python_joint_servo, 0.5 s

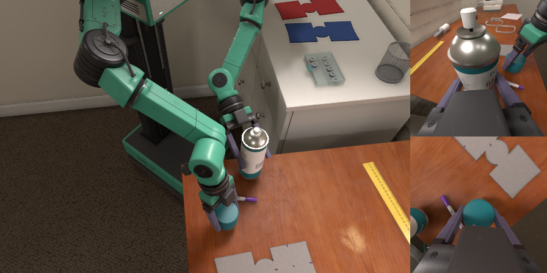R joints 89 49 -123 72 92 -45 28, 575 -363 793, 25 -1 -97, -3 -100 0, 65. L joints 68 -8 -121 64 -2 -47 111, 553 -209 852, 80 -39 -46, -44 -90 0, 65. Torso joints 754. Camera 742 -617 1575, -38 43 -82, 78 63 -3
right.servo_j([1.548, 0.850, -2.138, 1.265, 1.611, -0.779, 0.482])
right.gripper.move(0.065)
left.servo_j([1.189, -0.139, -2.108, 1.118, -0.034, -0.825, 1.941])
left.gripper.move(0.065)
torso.move(0.754)

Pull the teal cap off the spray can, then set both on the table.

right.servo_j([1.481, 0.814, -2.127, 1.203, 1.616, -0.737, 0.469])
right.gripper.move(0.055)
left.servo_j([1.128, -0.168, -2.126, 1.018, -0.091, -0.783, 1.982])
left.gripper.move(0.055)
